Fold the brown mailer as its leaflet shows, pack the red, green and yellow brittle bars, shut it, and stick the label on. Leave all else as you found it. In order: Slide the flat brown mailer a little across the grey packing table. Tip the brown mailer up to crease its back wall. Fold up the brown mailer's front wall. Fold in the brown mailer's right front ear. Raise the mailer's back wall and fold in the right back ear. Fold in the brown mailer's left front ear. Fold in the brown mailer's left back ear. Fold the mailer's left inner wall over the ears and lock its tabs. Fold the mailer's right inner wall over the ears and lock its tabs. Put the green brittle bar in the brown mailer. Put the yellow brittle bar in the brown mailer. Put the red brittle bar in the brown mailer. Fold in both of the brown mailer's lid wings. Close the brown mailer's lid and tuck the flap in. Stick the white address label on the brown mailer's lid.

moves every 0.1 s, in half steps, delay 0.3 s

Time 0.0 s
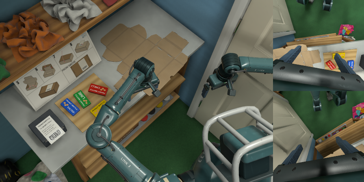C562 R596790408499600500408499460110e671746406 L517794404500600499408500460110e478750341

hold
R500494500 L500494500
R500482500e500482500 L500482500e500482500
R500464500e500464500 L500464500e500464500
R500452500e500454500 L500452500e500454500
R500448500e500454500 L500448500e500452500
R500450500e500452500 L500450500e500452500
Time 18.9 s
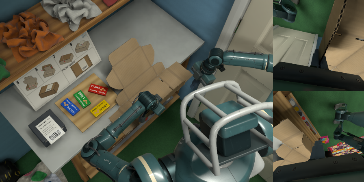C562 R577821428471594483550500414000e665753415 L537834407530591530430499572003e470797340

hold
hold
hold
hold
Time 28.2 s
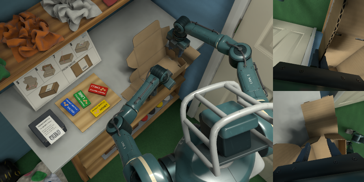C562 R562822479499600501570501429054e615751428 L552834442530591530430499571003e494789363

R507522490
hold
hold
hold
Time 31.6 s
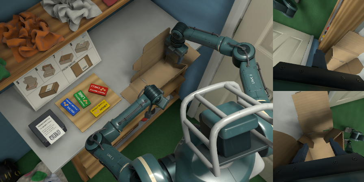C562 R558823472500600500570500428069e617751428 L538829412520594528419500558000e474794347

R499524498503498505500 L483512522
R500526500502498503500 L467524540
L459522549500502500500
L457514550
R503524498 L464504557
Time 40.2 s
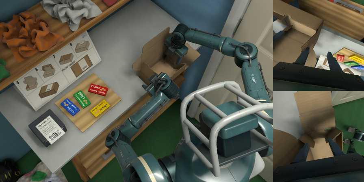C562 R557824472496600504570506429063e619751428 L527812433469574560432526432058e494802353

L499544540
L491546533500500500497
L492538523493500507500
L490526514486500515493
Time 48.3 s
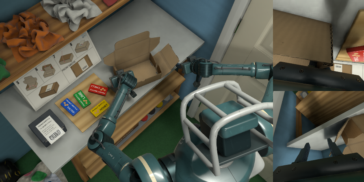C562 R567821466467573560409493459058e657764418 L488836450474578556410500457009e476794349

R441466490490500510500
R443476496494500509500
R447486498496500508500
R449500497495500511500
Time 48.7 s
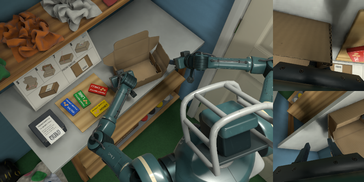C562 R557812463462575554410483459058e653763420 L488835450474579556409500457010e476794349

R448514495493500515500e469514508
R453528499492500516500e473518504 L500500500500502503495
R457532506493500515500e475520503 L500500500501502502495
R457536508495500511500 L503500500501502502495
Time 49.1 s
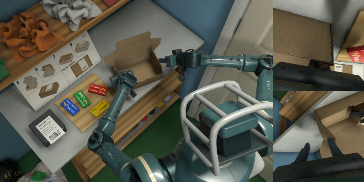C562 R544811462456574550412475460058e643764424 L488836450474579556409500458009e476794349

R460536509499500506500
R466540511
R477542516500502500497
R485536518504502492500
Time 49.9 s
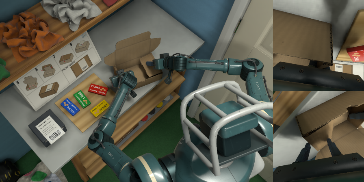C562 R532825466454573550413472460049e630772425 L488836450474579556409499459009e476794349

R499518513510500473497
R502520513514502468500e449488504
R502520513518502463500
R504514512518500463500
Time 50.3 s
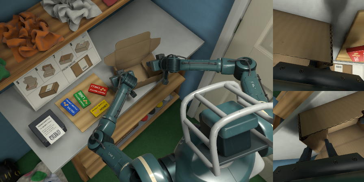C562 R531828468467576555409490459039e622771425 L488836450474579556409499458009e476794349

R505508511512500469493
R507506510507500483500
R504508509503500493490
R506510513
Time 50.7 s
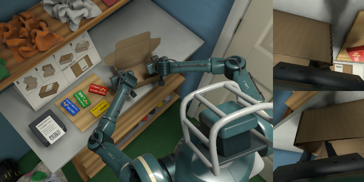C562 R532831471486575564410517460034e612769425 L488836450474579556409499458009e476794349

R509512516500502497490
R513514515502504496490
R514514512500504497490
R513514511496504505490
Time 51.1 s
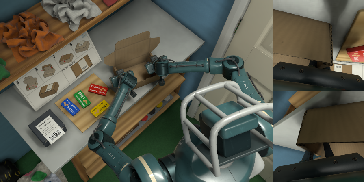C562 R532831472486575564411519458028e611769425 L488836450473579555410499457009e476794349

R509514509492504516490
R505512507491504521490
R501508504491502521492
R501506504493502515500
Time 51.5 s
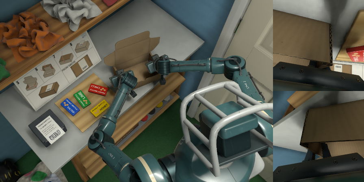C562 R533831473481576562410512458016e615770425 L488836450473579555410499457009e476794349

hold
R503508505
R503512505
R503518505
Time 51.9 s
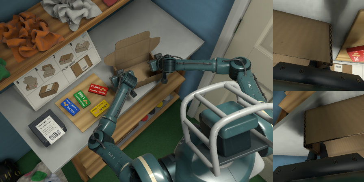C562 R533832472472577558409500458010e619772425 L488836450473579555410499457009e476794349

R503524505
R503530505e489506498
R504532502
R504532502 L500500500
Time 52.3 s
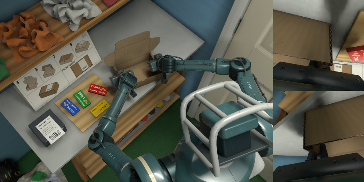C562 R533833473472576558410500457010e619772425 L488836450473579555410499457009e476794349

R506532501
R506532501
hold
hold
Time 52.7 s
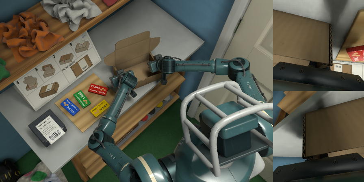C562 R532834473472576558409500458010e618772425 L488835450473579555410499457009e477794349

hold
hold
R504520502500504500520 L502498499503504500521
R504512502
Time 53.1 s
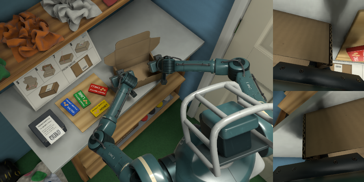C562 R532835473473577558409500458010e618772425 L488835450473579555410499457009e477794349

R504504502 L502496499
R504490499504502502514 L501492494500502500522
R511468480 L511468478
R518444460 L520442459
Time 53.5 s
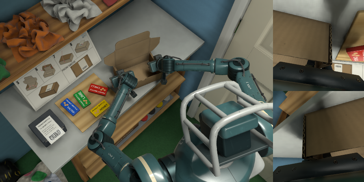C562 R533835473474578557409500459029e618772425 L488835450473578556409499458027e476794349

R522430448501500502500 L522430448
R523432449500498500500e536464506 L515434445499498498520
R526438457499492498500 L491444443491494494500
R533444467498484497500 L463456438482486488522e465476481
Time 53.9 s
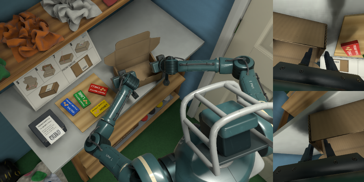C562 R536825466474576559409500459034e625769426 L491825442474578557409499459040e472793345

R539454480494466495500 L434474431476480483500
R542464487491448491500 L418490426472476481500
R547470494490440490500 L414508424472478481500
R549470497490440490500 L425520428477482485500
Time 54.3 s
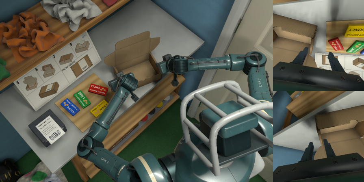C562 R543813459468578554415501447034e635761426 L485815429476585546413501451070e465790341

R550470499492440489500 L426530427478484486500
R553470499492438489500 L427536424478484486500
R554470496492438489500 L427538424480484485500
R551472496493442490500 L432536428481484487500
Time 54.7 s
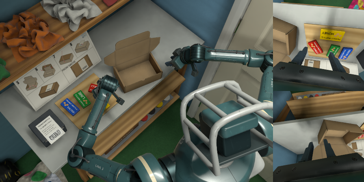C562 R554807458456584531445502416034e651755422 L469819414482595527421502439070e458789330

R531484495495462493500 L458522454488490494500
R512494499 L485508482
hold
hold
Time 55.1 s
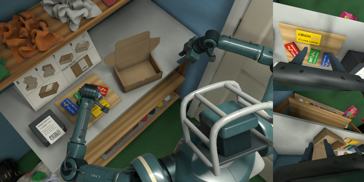C562 R563801457453588511478501402034e656752420 L456825400488598514427501432070e454788321

hold
hold
R502502499
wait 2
R500502500
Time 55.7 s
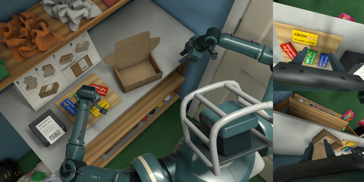C562 R563801457454588509481500402034e657752420 L456825399488598513427500431070e453788320

hold
hold
B504501498
B515505493
B529510488
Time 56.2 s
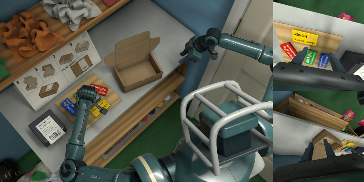C562 R564802457454588509481500402034e657752419 L456825399488598513427500431070e453788320

L497504502499500498500 B538514485
B534512487
B521508492
hold
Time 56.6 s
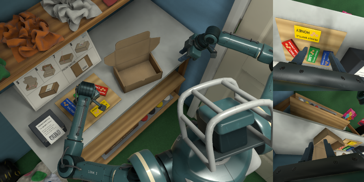C562 R561801463454588510479500402034e652752425 L452825408488598513426500433070e446788331

hold
R502498499
hold
hold
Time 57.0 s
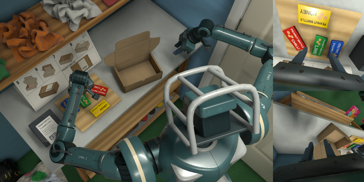C562 R558802469454588511477500403034e650752427 L448825416489599513424500434070e442788337

hold
L494518509500504500497
L488536518500506500500
L487542516500506500497
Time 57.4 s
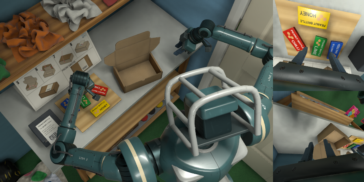C562 R558801469454588511477500403034e650752427 L448825416489598513425500434070e442788337

L492538513500506500500
L494534509500504500497
L495530506
L497518502500500500497
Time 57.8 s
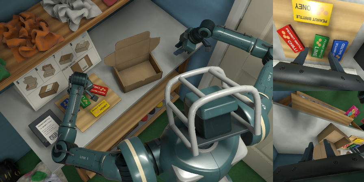C562 R558801469454588511477500403034e650752427 L446833419489599514422500438064e444790338

L500508500
hold
L500500500500500500497
hold
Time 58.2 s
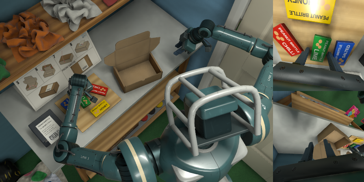C562 R558801469454588511477500403034e650752427 L445837420490599513421500438058e445791338

L501500502500500500497
hold
L500500500500500500497
hold
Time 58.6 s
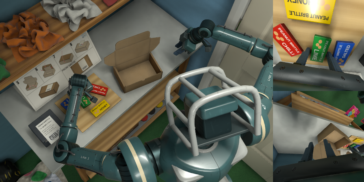C562 R558801469454588511477500403034e650752427 L445837420489599513421500438052e445791338

L500500500500500500497
hold
L500500500500500500497
hold
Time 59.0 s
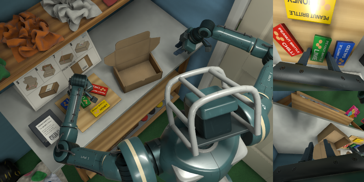C562 R558801469454588511477500403034e650752427 L445837420489599513421500438046e445791338

L500500500500500500497
hold
L500496500
L502480499
L502462499
L500454497
L499456498
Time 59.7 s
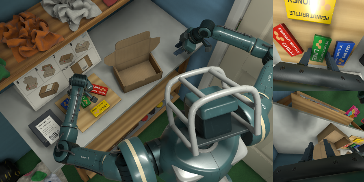C562 R558801469454588511477500403034e650752427 L445837420489599513421500438045e444791338

L500470500
hold
hold
hold
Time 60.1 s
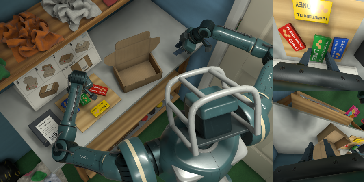C562 R558801469454588511477500403034e650752427 L445828420489599514421500438045e443788339

hold
hold
L499500498
hold
L499498498
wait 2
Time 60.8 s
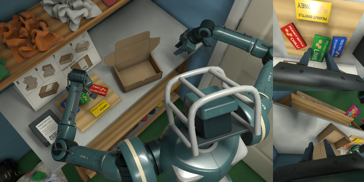C562 R558801469454588511477500403034e650752427 L445827420489599513421500438045e443788339

L500500500
L517482507
L548450520500502500500
L576434532500506500500
L589446540500508500500e525486563
